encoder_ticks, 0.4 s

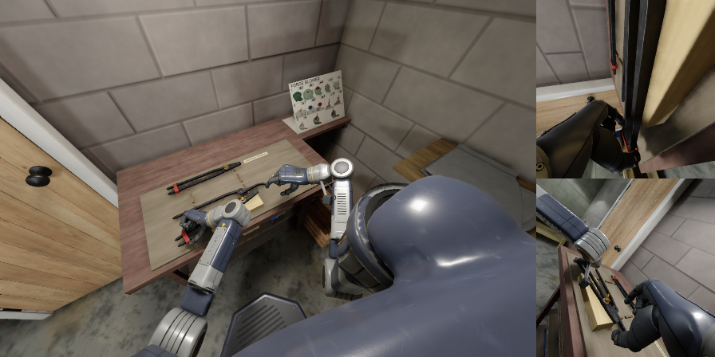R joints 73 11 -33 101 74 -96 -71, 419 -261 134, 33 38 -87, 56 66 50, 32, tips 15 14 125, 15 80 125, 6 44 74, -10 41 66, -21 39 60. L joints -40 27 -9 65 -57 -103 30, 460 81 49, -12 79 -60, -99 -16 -1, 29, tips 17 -14 124, 16 -71 125, 7 -45 63, -10 -43 55, -22 -42 51. Torso joints 652. Base. Camera 99 -41 668, 55 -32 -77, -51 -86 0
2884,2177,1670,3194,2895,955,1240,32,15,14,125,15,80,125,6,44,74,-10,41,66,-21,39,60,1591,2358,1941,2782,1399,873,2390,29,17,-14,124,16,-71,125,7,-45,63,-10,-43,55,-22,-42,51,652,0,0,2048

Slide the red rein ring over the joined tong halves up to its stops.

2884,2177,1670,3194,2895,954,1240,33,15,14,125,15,80,125,6,44,74,-10,41,66,-21,39,60,1584,2370,1940,2765,1403,871,2398,14,18,-32,121,18,-53,121,7,-45,63,-10,-43,55,-22,-42,51,652,0,0,2048
